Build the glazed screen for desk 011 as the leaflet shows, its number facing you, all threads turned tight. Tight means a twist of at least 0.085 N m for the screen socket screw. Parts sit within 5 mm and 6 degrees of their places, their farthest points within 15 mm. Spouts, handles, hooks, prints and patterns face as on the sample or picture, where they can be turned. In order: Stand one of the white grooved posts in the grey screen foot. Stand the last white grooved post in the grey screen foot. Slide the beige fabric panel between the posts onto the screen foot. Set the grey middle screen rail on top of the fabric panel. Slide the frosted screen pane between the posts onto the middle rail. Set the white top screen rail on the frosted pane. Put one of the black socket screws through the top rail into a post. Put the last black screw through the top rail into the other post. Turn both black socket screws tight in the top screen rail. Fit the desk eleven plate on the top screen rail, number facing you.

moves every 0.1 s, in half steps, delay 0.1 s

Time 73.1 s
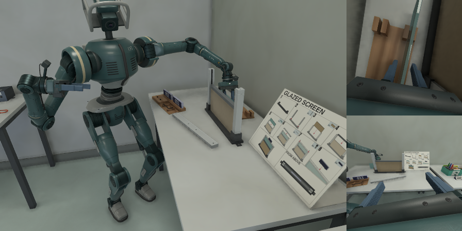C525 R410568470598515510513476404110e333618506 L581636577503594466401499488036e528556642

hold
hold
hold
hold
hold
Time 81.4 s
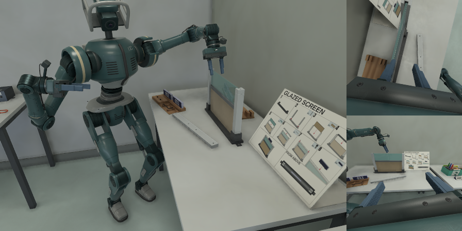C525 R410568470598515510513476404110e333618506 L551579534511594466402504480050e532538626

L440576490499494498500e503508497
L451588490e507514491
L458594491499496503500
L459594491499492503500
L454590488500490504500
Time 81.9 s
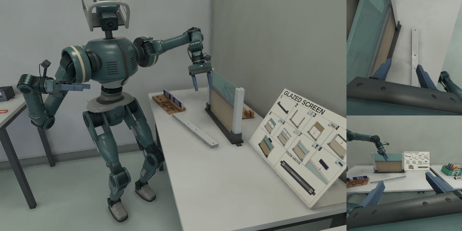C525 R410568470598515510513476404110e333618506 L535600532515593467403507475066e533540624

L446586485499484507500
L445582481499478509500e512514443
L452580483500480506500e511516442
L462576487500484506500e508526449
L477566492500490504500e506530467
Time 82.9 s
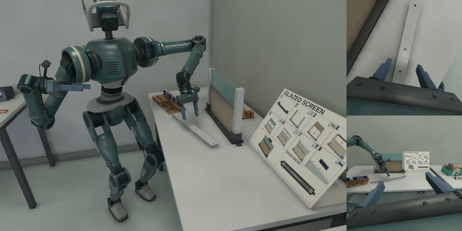C525 R410568470598515510513476404110e333618506 L518634527515594470410500456066e537551606

hold
hold
L505526496
L508550493
L506558493502500499500
L504550494
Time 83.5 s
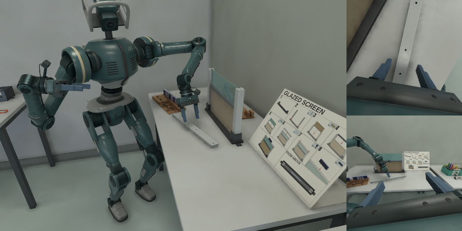C525 R410568470598515510513476404110e333618506 L519638526515594470410500456066e537553604

L504544494e501516480
L503536497
L501520497
L500508500
hold
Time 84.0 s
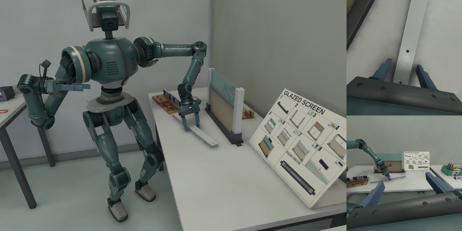C525 R410568470598515510513476404110e333618506 L520650525516594471410501456066e537558599

L500500500500502500460
L500498500500502500460
L500498500500500500460
L500500500500500500460
L500500500500500500460
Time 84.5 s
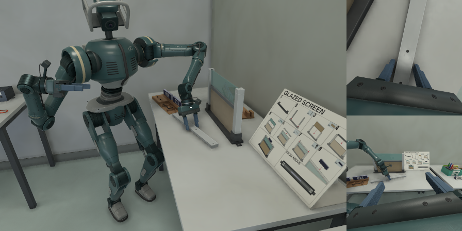C525 R410568470598515510513476404110e333618506 L520650525516594470410501456045e537558599

L500500500500500500462
hold
hold
L500480500
L501454502
L507428501500502500500
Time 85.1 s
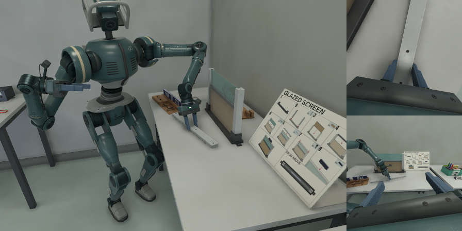C525 R410568470598515510513476404110e333618506 L520650525516594470410501456038e537558600

L515412505500504500500e498454538
L525404509500508500500e495450547
L529404512501510502500e493454552
L533404512499510503500e491464551
L535406512498510501500e489472548
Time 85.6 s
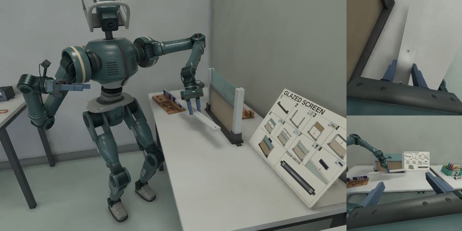C525 R410567470598515510513476404110e333618506 L525626527513595470408500461038e536546610

L535406512499510498500
L536406514499510498500
L538406513499512498500
L542406513497512499500
L545408514497512497500
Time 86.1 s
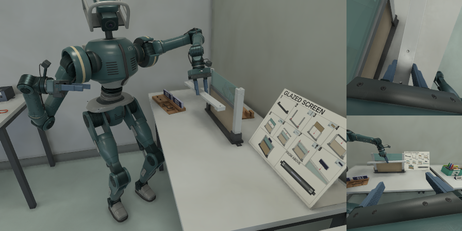C525 R410568470598515510513476404110e333618506 L535600530509594469404500471038e534540622

L549412515498512496500e492484516
L556422516499510498500e493482509
L563432517499508498500e495486504
L570448519e497492499
L570462517500502500500e500494494
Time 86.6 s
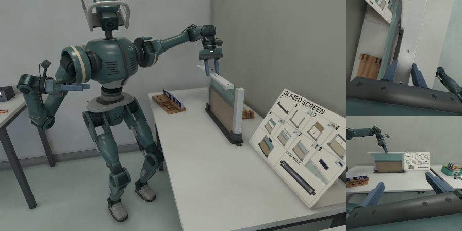C525 R410568470598515510513476404110e333618506 L549578534507594466402501482038e532537626

L555488512
L536508509500502500500
L519510505
hold
hold
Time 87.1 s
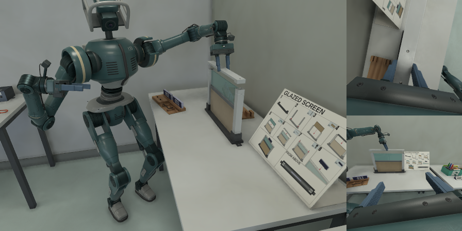C525 R410568470598515510513476404110e333618506 L562576537505594466401500484038e532537625

hold
L500512496500498500500
L501524493503498501500
L500526496
L499518498
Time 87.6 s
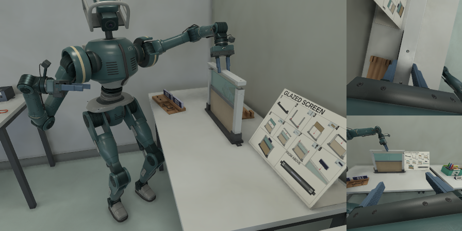C525 R410568470598515510513476404110e333618506 L562578537506594467401500483038e532537624

L500510500
hold
hold
L498498501
hold
L501502502
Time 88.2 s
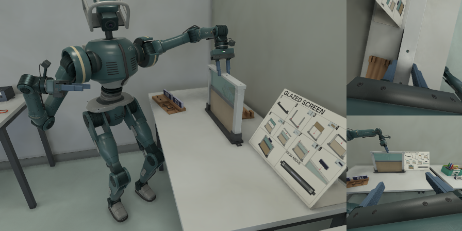C525 R410568470598515510513476404110e333618506 L562581536505594468401500483038e533538624

L501506502
L499510503
L498510501
L500510500
L500510500
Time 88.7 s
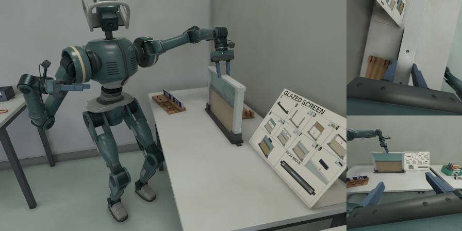C525 R410568470598515510513476404110e333618506 L562584537505594467401500483038e533539625

L501508502500500500500
hold
hold
L500500500
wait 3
L500498500
hold
hold
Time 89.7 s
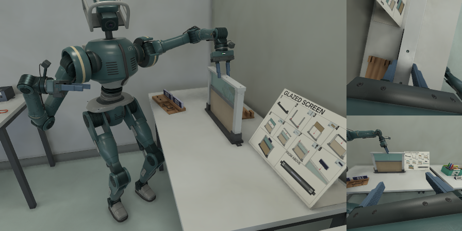C525 R410568470598515510513476404110e333618506 L562584536506594467401500483038e533539625

hold
L500500500500500500516
hold
hold
hold
hold
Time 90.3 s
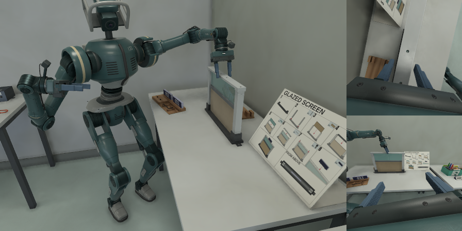C525 R410568470598515510513476404110e333618506 L562584536506594467401500483054e533539625

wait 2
L500488500
L500472500500500500472
L500456504500498500500
L501448513499496503500
L507458538497484508500
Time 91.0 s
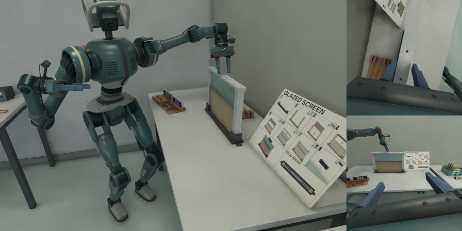C525 R410568470598515510513476404110e333618506 L562577537506594467402500482037e532538624

L513474570495472515500
L515490591497464519500
L513500596500460517500
L508504589504462516500
L506502584504464516500
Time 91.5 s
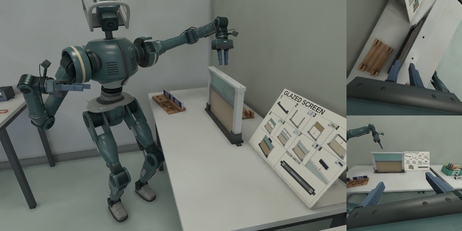C525 R410568470598515510513476404110e333618506 L565572558503594467412487454026e529542637

L503502570505470511500
L500500552506478509500
L499500529504486505500
L502500510
hold
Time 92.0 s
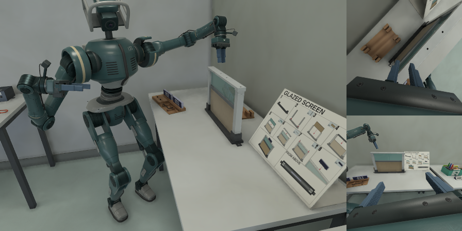C525 R410568470598515510513476404110e333618506 L565572572502595470425482436026e525548646

hold
hold
B501498503
B504495509
B508491517
B512487525
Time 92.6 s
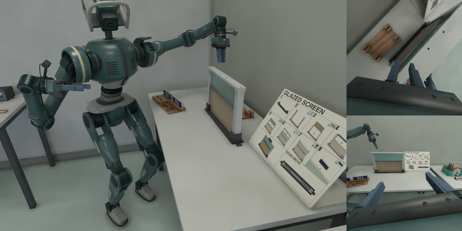C525 R411567469598515511514476404110e333618504 L565572573503595470426482435026e524547646

B515483532
B519480539
B522477546
B525474552
B527471557
